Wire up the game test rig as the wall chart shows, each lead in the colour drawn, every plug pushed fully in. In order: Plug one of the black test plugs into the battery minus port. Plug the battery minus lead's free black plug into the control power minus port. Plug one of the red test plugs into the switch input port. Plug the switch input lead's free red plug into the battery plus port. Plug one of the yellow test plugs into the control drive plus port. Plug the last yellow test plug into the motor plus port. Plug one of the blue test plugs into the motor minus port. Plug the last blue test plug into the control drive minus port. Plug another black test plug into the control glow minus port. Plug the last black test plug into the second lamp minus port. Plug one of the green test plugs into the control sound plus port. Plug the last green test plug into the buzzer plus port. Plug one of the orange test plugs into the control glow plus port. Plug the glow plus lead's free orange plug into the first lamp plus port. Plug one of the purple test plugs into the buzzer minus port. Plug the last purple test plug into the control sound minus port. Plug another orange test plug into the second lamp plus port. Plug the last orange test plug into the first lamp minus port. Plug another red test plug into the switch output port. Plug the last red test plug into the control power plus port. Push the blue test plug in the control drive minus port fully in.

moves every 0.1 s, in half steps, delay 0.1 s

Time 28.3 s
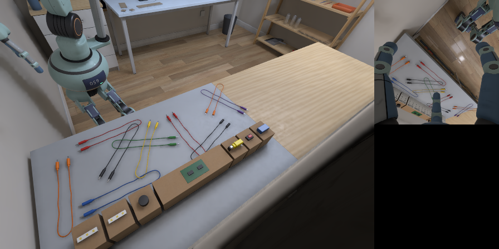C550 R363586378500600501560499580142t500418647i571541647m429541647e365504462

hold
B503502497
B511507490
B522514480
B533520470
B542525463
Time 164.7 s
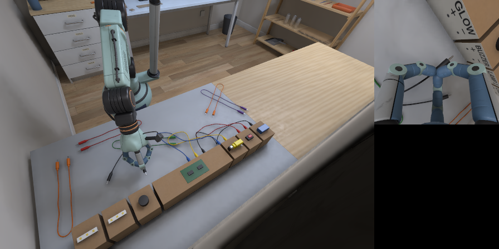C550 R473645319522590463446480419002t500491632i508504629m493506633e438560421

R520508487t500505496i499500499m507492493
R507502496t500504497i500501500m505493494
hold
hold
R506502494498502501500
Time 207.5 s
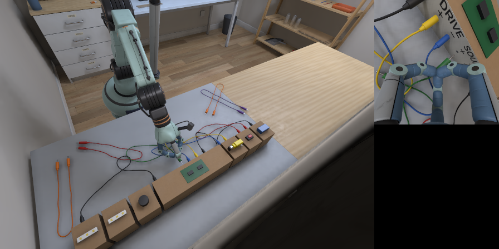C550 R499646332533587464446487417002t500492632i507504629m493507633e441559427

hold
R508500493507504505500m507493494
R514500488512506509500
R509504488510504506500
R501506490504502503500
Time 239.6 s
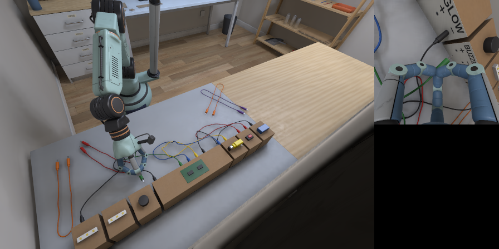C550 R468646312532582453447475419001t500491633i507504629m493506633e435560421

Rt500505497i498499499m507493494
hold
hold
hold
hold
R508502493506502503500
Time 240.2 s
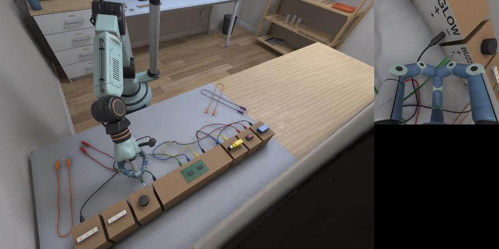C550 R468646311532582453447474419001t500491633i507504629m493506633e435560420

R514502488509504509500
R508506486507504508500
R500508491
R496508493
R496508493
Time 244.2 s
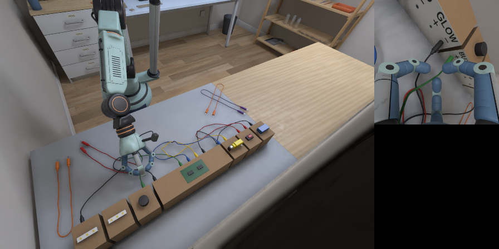C550 R472645315536570439438469428025t500480632i517510632m482511633e435558425

R558490605498522485500
R563494605499524487500
R565498604502524487500
R566498603503524489500
R567500600507524492500
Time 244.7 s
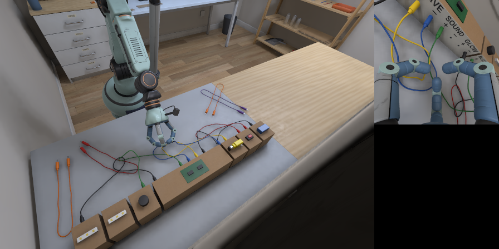C550 R489642343530565430421477444024t500480632i517510632m483510633e432550445

R570500601510524492500
R569502599513522495500
R570500596514524497500
R572502597518526499500
R574502596521526504500
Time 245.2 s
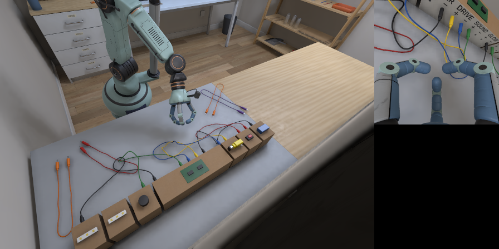C550 R507641370517571431408485463024t500480632i517510632m483510633e430549447

R576502595523526508500
R577502597525526509500
R578506594525526509500
R576506591525524511500
R571508582525520511500
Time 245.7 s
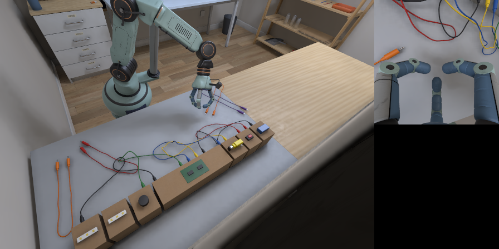C550 R526642397495584446403484483024t500480632i517510632m483510633e447554444

R562512571521516509500
R545514548513510507500
R530514529507504505500
R515510515
hold
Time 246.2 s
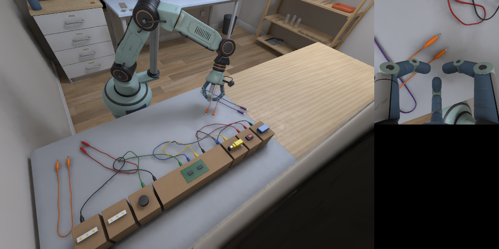C550 R538646413484590459403478490024t500480632i517510632m483510633e466562445

hold
R501500497
hold
hold
R493524483510500497500
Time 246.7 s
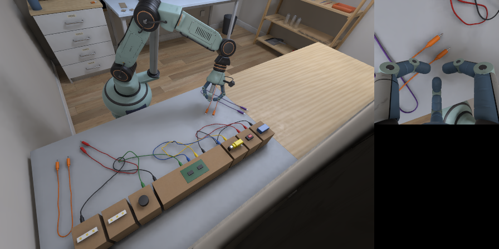C550 R538646413484590459403478490024t500480632i517510632m483510633e466562444

R488546470518498495500
R488546470513498495500
R493536483
R495524491
R499516494
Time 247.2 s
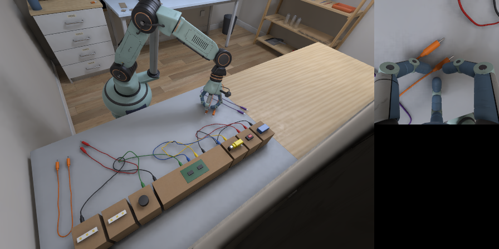C550 R536656407487593467402482487024t500480632i517510632m483510633e465563441

R498510497
R499508498t500500501
hold
hold
Ri500500502
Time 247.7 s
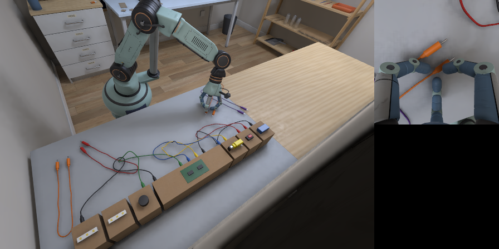C550 R536657407487593466402482487024t500480632i517510632m483510632e465563441

Rt500505501i497498502m503497501
Ri497498501
Rt500505500i496498501m504497500
Rt500505500i496498501m505497500
Rt500505500m505497500
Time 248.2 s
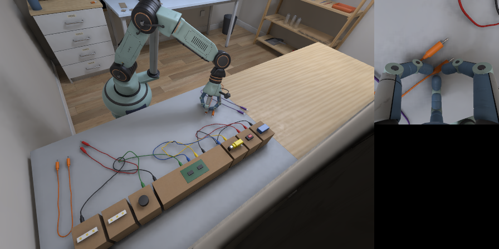C550 R536656407487593466402482487016t500485633i516509632m487507633e465563441

Rt500504500m505497500
Rt500505500i496498501m505497500
Rt500500499m505497500
Rt500501499i500500501m502499499
R500510500t500504497i496498498m505497496
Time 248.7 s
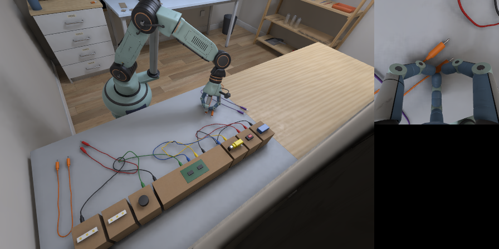C550 R536656407487593466402482488010t500489633i515509632m492505634e465563441

Rt500506497i494497497m506497495
hold
hold
hold
hold
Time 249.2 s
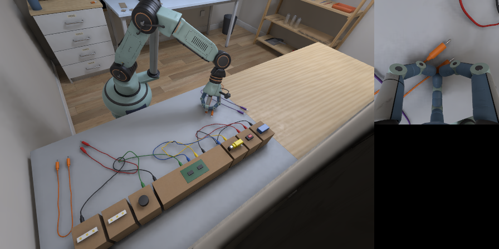C550 R536657407487593466402482487006t500490633i511507629m493506633e465563441

R499504498
R499498498
R499490498
R500482500t500503498i501500501
R500472500i501500502m504495497
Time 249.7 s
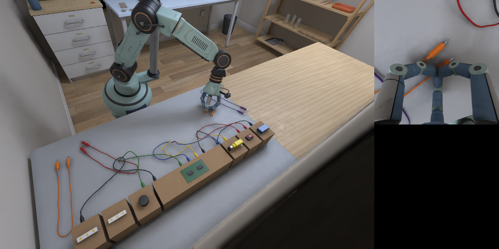C550 R536655407487593467402482487004t500491633i510506629m493506634e464563441

R500466500
R500464500
R500466500
R500478500
hold
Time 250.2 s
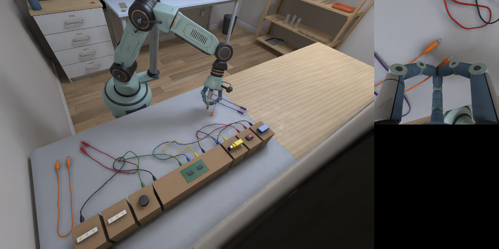C550 R536646407487593466402482487005t500491633i511506630m493506634e462561442

hold
hold
R484490479491498496500i499500499m505495495
R466480455481496490500t500505497i497499498m507494494
R445480430467486482500
R433488413455474477500t500506496m507493493
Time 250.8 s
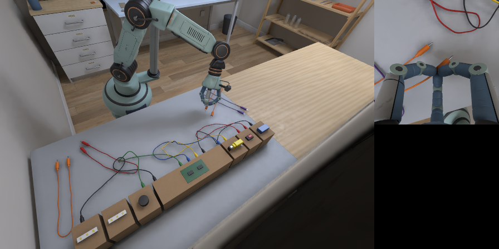C550 R532644402491591460402485487004t500491633i510506630m493506634e457558442

R427494406454464475500i498499500m508492493
R426496404460460477500t500507495i498498499m509492491
R429500405469458481500m509491491
R429502405478458485500t500508495i497498498m510491491
R440502421489466492500
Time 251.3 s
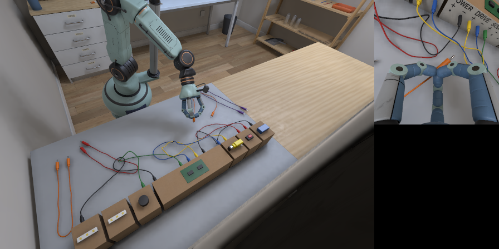C550 R515642375526570433409496460002t500492633i508504629m494507634e432550446

R451502433496474500500
R460500440497478502500t500507496i498499500m509492493
R466502451499484503500t500506497i499500501m507492494
R474504466503490505500i499500500
R486500476500492504500t500506496i498499500m508492493
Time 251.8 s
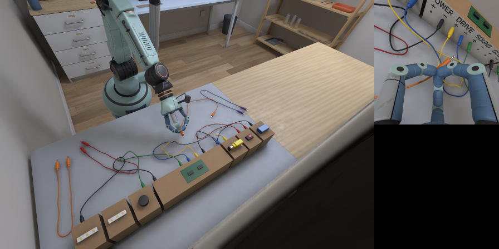C550 R502643358544566439421496439001t500492633i508504629m494507634e429549449

R490498478500492504500
R486502478501494506500
R485502477504494507500
R487500477504494507500
R486500478503494505500
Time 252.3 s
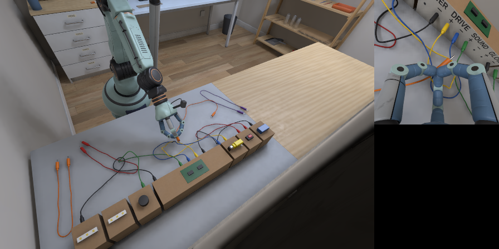C550 R498643352545569444426494433001t500492633i508504630m494507635e431550447

R486500478503494505500
R483502470503492510500
R471504440507486521500
R457506414513480532500
R452508405514482538500
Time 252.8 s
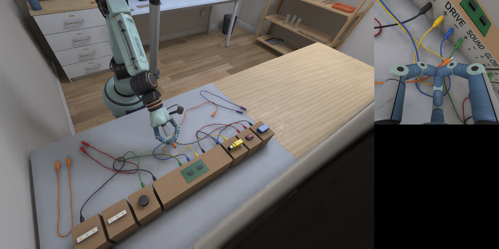C550 R492644341541578453435488425001t500492633i508504630m494507635e435553437

R459508415511486535500t500508495i497499498m510491492
R476508436505492525500t500508494i496498497m511490490
R491508455501498513500t500508495i497499498m510491491
R499504478498500505500t500507496i498499499m508491493
hold
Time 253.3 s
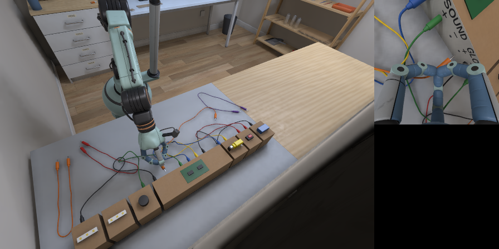C550 R484646323526589462446480418001t500493634i508504630m494507635e440560423

Rt500507495
Ri497499499m509491492
R503500498501500502500
R510500492508500507500
R513500486515500510500
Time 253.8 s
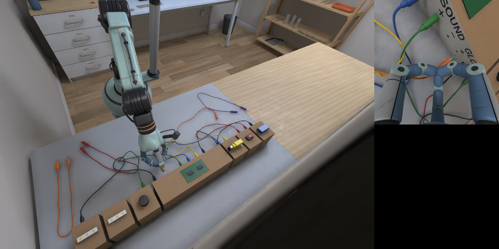C550 R485646322524589462446480418001t500493634i508504630m494507635e440561421

R508504486512500509500
R501508490
R499508494
R497508495
R499508494
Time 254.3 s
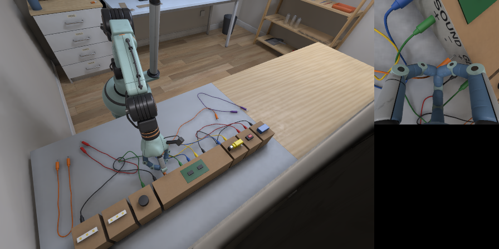C550 R486648320520593469447483417001t500493634i508504630m494507635e442564417

R499506494
R501502493
R505498493
R508498493
R508498493t500508494i496498498m510490491
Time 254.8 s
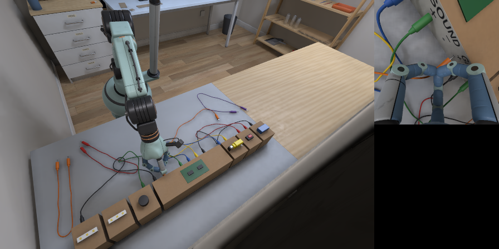C550 R486648318520593469447483417001t500492634i508504630m494507635e443565415

R506498494t500509494i495498497m511490490
Rt500509493
Rm512490489
hold
R503500496497500499500t500511492i493497495m514488487
